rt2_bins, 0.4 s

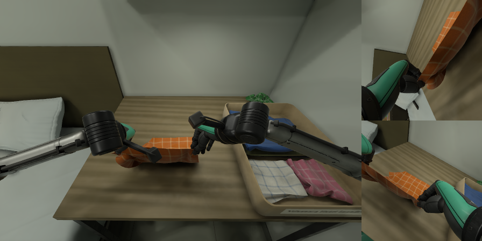R 432 -47 919, -11 30 -95, 98 16 -7, 0, tips 15 45 124, 22 52 126, 5 46 124, -13 47 122, -28 49 109. L 430 193 918, 1 44 -90, -99 15 6, 0, tips 12 -47 123, 21 -53 126, 2 -52 126, -13 -47 122, -28 -49 110. Base. Head 0 32. Camera 154 0 1283, 76 0 -65, 0 -100 0

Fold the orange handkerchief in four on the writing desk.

0 176 127 168 132 99 128 255 128 128 128 128 128 128 128 128 128 128 128 128 128 128 128 175 128 167 123 93 125 255 128 128 128 128 128 128 128 128 128 128 128 128 128 128 128 128 128 128 128 128
